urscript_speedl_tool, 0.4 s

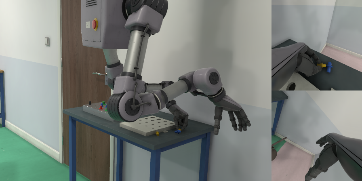R 353 342 1097, 9 98 -16, 85 1 53, 96, tips 15 -12 123, 26 105 124, 5 106 125, -16 106 122, -40 102 103. L 253 491 1568, -11 82 -57, -99 -12 2, 0, tips 14 -35 125, 21 -55 125, 5 -44 72, -11 -40 64, -27 -38 58. Base. Camera 500, 1 18 98, 100 -3 0

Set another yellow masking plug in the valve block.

speedl(in_tool([0.000, 0.000, 0.000, 0.00, 0.00, 0.00]), a=5) # right
rq_move(0) # right
set_thumb([0.000, 0.000, 0.000]) # right
set_index([0.000, 0.000, 0.000]) # right
set_middle([0.000, 0.000, 0.000]) # right
set_ring([0.000, 0.000, 0.000]) # right
set_little([0.000, 0.000, 0.000]) # right
speedl(in_tool([0.007, 0.098, -0.144, 0.17, -0.24, -0.18]), a=5) # left
rq_move(253) # left
set_thumb([0.004, 0.004, 0.005]) # left
set_index([0.000, -0.002, 0.004]) # left
set_middle([0.000, 0.000, -0.011]) # left
set_ring([0.000, 0.000, -0.011]) # left
set_little([0.000, 0.000, -0.006]) # left
set_base([0.000, 0.000, 0.000])
